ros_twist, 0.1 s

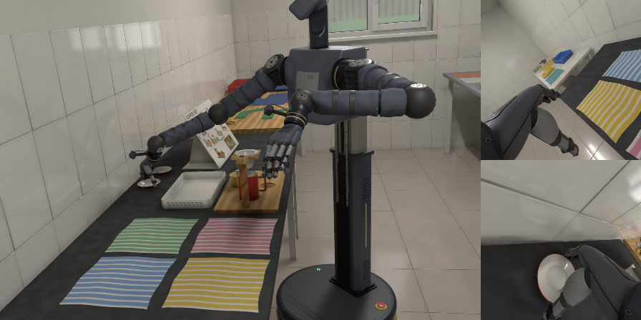R 591 -543 19, 0 0 -100, 3 -100 0, 96, tips 15 -18 120, 20 110 122, 4 112 122, -13 113 119, -29 110 98. L 552 358 283, 24 10 -97, -88 -39 -26, 96, tips 15 12 123, 21 -104 125, 4 -106 126, -13 -106 122, -28 -104 102. Base. Camera 1260 1306 706, -51 -81 -31, -83 55 -8

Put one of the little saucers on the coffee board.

right_twist: {linear: {x: 0.000, y: 0.000, z: 0.000}, angular: {x: 0.00, y: 0.00, z: 0.00}}
right_gripper: {position: 0.096}
right_thumb: {thumb_x: 0.000, thumb_y: 0.056, thumb_z: 0.025}
right_index: {index_x: 0.004, index_y: -0.065, index_z: 0.026}
right_middle: {middle_x: 0.000, middle_y: -0.060, middle_z: 0.020}
right_ring: {ring_x: 0.000, ring_y: -0.060, ring_z: 0.015}
right_little: {little_x: 0.005, little_y: -0.046, little_z: 0.030}
left_twist: {linear: {x: 0.000, y: 0.000, z: 0.000}, angular: {x: 0.00, y: 0.00, z: 0.00}}
left_gripper: {position: 0.096}
left_thumb: {thumb_x: 0.000, thumb_y: 0.000, thumb_z: 0.000}
left_index: {index_x: 0.000, index_y: 0.000, index_z: 0.000}
left_middle: {middle_x: 0.000, middle_y: 0.000, middle_z: 0.000}
left_ring: {ring_x: 0.000, ring_y: 0.000, ring_z: 0.000}
left_little: {little_x: 0.000, little_y: 0.000, little_z: 0.000}
cmd_vel: {linear: {x: 0.000, y: 0.000}, angular: {z: 0.00}}
